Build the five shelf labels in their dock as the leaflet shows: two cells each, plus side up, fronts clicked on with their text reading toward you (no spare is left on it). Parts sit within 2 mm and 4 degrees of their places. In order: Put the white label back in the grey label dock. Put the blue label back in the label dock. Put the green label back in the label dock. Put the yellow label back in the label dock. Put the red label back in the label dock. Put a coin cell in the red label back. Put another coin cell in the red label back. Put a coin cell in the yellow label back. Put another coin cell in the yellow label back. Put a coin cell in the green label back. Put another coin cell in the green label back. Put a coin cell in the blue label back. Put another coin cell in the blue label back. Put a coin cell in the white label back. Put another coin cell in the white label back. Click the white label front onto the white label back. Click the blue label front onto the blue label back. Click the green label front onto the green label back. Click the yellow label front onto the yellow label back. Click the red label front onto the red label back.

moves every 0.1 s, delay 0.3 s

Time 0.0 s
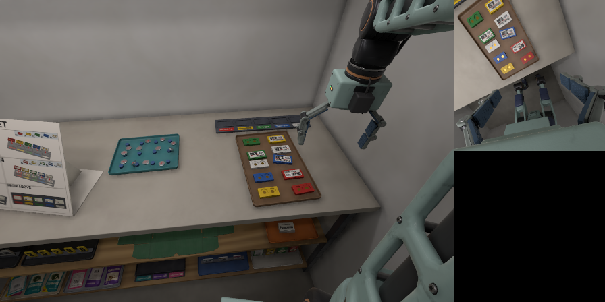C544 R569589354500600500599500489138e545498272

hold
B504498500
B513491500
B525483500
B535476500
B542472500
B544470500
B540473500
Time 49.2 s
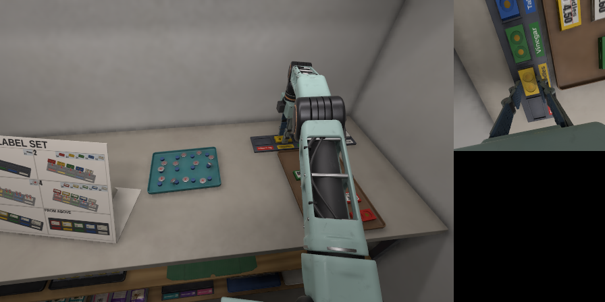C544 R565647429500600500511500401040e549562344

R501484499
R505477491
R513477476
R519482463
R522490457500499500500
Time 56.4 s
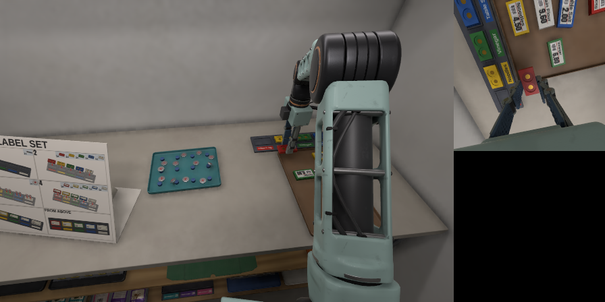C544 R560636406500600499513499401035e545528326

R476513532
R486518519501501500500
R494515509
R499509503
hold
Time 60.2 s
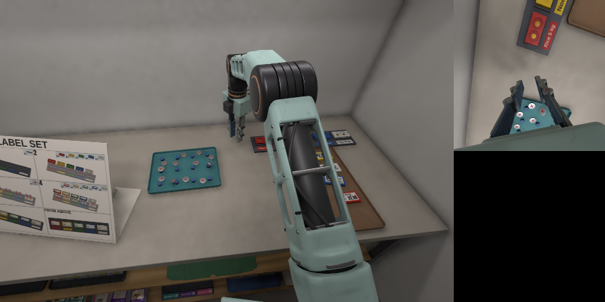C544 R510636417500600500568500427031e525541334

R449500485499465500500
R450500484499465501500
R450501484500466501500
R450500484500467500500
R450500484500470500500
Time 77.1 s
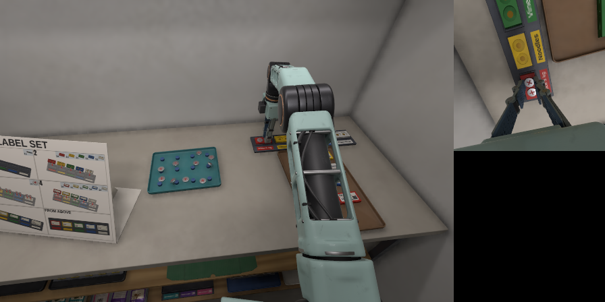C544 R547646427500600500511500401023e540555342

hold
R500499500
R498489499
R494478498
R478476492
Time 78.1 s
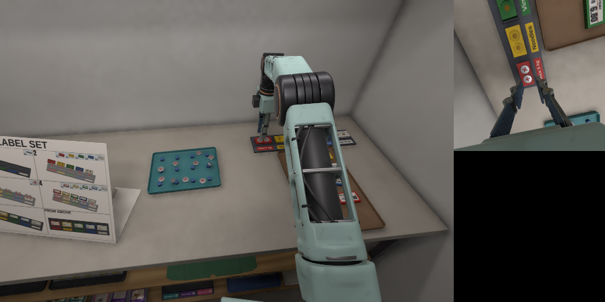C544 R538637424500600501511501401032e535546338

R449499480
R449499480
R449500480
R449500480
R449500480
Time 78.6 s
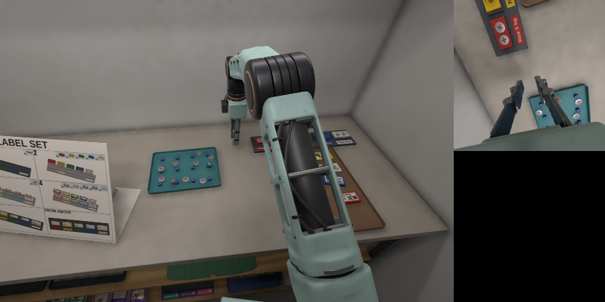C544 R510636413500600501511501401032e521537330

R448501480
R449500480
R449500480
R449500480
R449501480
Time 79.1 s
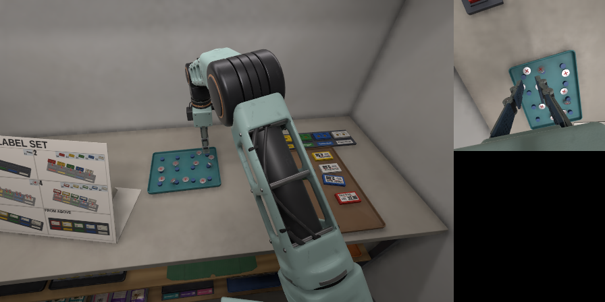C544 R481636402500600500511500401032e508535324

R449502480
R451505481
R464513486
R477518491
R490515497
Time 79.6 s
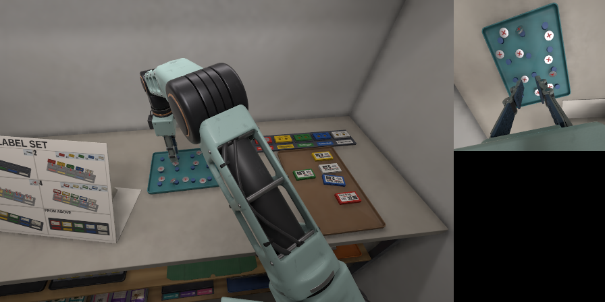C544 R453636392500600500511500401032e495538319

R497508499
R500503500
hold
hold
hold
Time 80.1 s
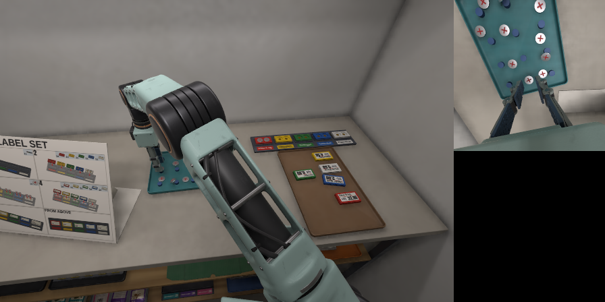C544 R442643387500600500511500401032e489544318

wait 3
R500500500500496500500
R500501501500491500500
R500501501500489500500
R500501500500489500500
R500501500500489500500
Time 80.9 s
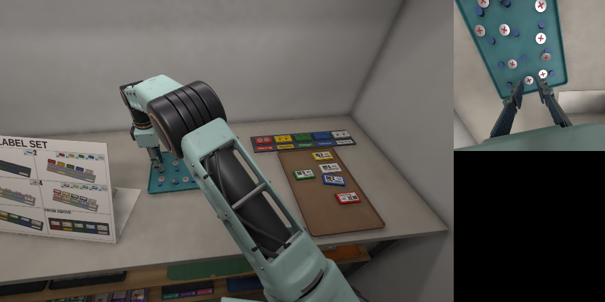C544 R442643387500600500514500401032e489544319

R500501501500489500500
R500501501500490500500
R500501500500490500500
R500501500500489500500
R500502500500490500500
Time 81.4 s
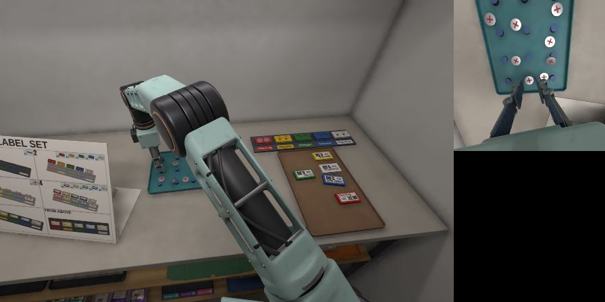C544 R441644388500600500534500406032e490544320

R500504500500494500500
R500506500
R500506500
R500505500500500500500
R500504500
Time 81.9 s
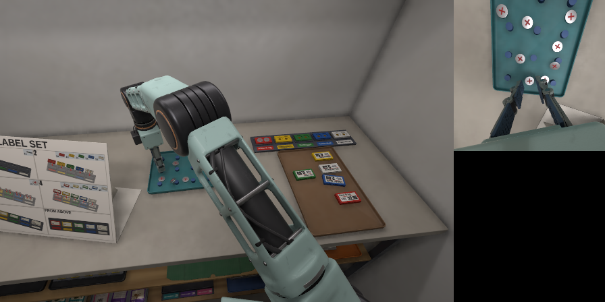C544 R441645388500600500550500413032e490545321

R500503500
hold
R500501500
hold
R500500500500500500486
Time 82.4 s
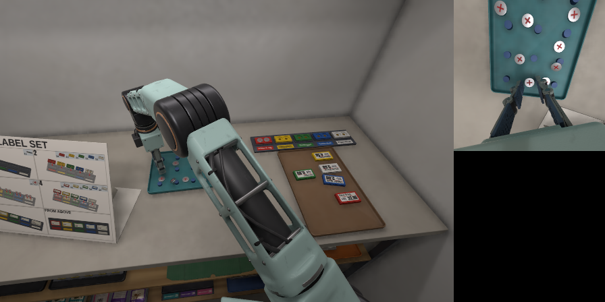C544 R442647388500600500550500413032e490546321

hold
hold
hold
hold
R500500500500500500493
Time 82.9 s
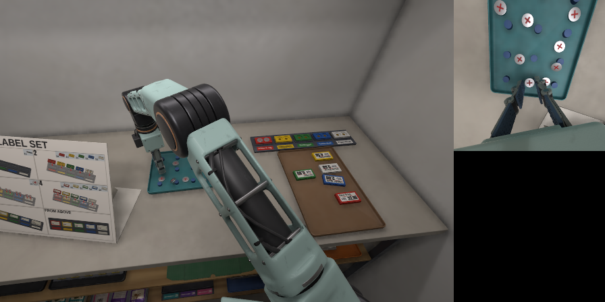C544 R441647388500600500550500413023e490546321

R500500500500500500504
hold
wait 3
R501489501
R504478502
R517474506500501500500
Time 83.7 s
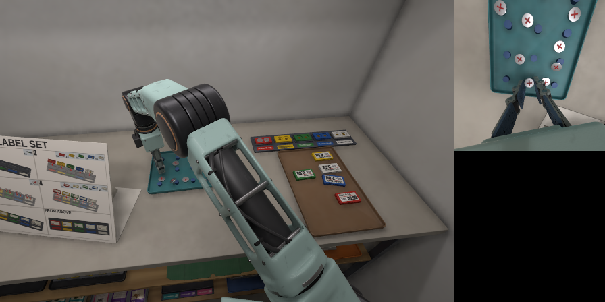C544 R441647388500600500550500413023e490546321

R532477511500503500500
R543485515499504500500
R547493517499504500500
R549499517499504499500
R549500517500505499500
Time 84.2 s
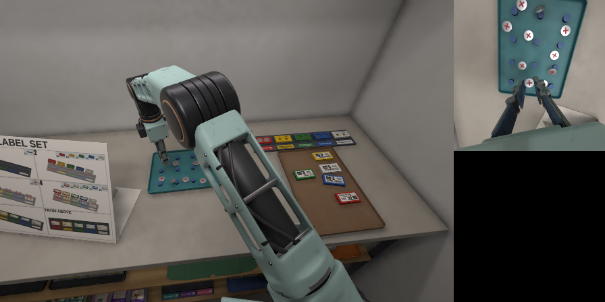C544 R447639390500600501549501413023e495539320

R549500517500505500500
R550500517500505500500e525496509
R548500517500506500500
R548500517500506499500
R549500517500506499500
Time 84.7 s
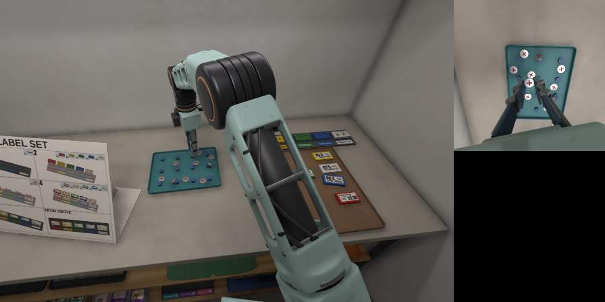C544 R476636399500600500541500409023e507535324

R549500517500506500500
R548500518501505500500
R548500518501505500500
R548500517500506500500
R550500517500506500500
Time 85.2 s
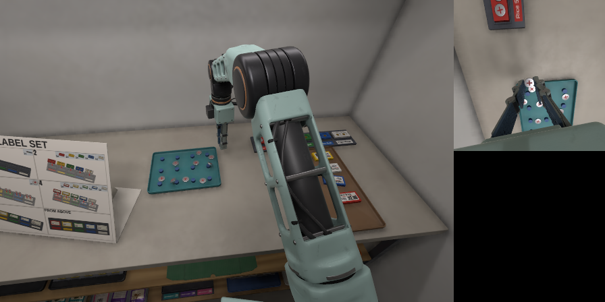C544 R502636408500600500530500405023e519535328

R549501517500505500500
R548501517500505499500
R548500517500505499500
R549500517500505500500
R549503517501504500500
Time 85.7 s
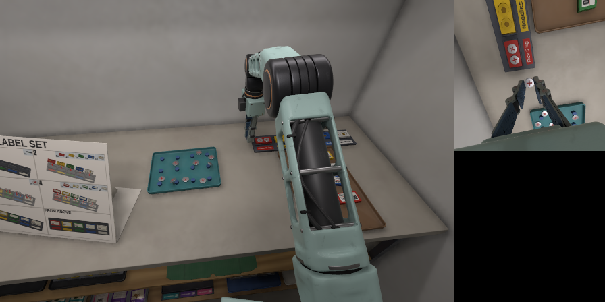C544 R529636418499600500520500402023e531540334

R547507517501503500500
R535513513500502500500
R522517508500502499500
R510515504501501499500
R503509501
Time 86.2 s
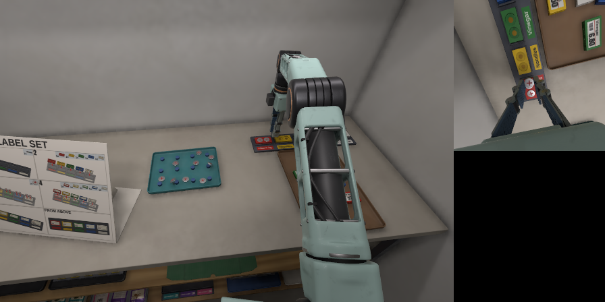C544 R556637427499600500512500401023e544553341

R500504500
hold
hold
hold
hold
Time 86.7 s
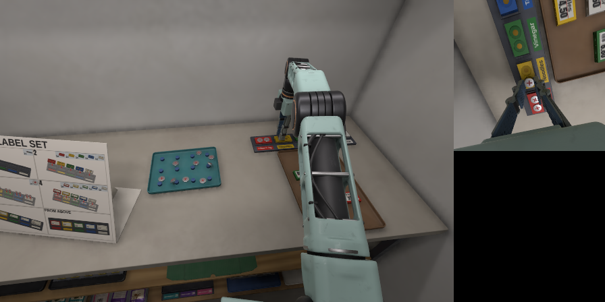C544 R562643429500600500511500401023e548559343

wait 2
R500502500
R500504500
R500504500
R500503501
R500503500
R501502500
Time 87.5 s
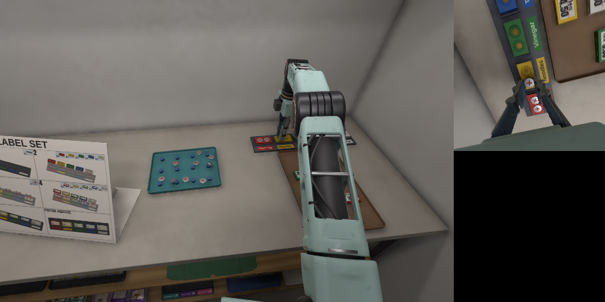C544 R562644429500600500511500401023e548559343

R500501500
R500502500
hold
hold
R500501500500500500510
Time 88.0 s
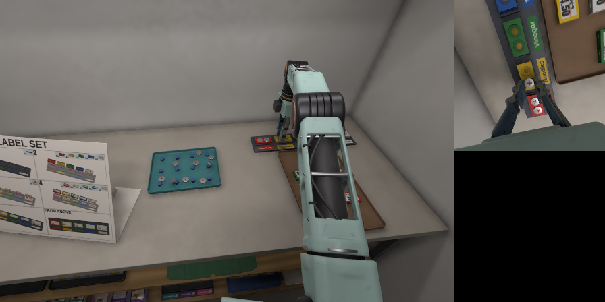C544 R562646429500600500511500401023e548560343

R500501500500500500509
hold
R500501500
R499495500
R498483499500499501500
R487476496500496500500
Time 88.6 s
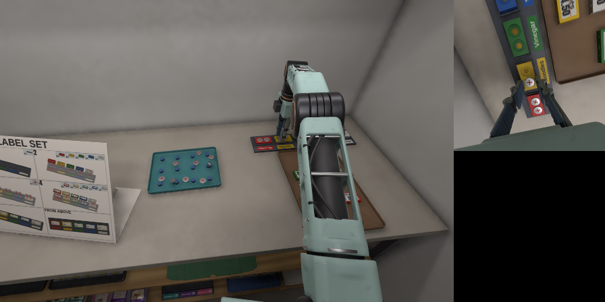C544 R562646429500600500511500401031e548560344

R469478490500493500500
R454486486500491500500
R449493485500489500500
R448498484499487500500
R447500484499485500500
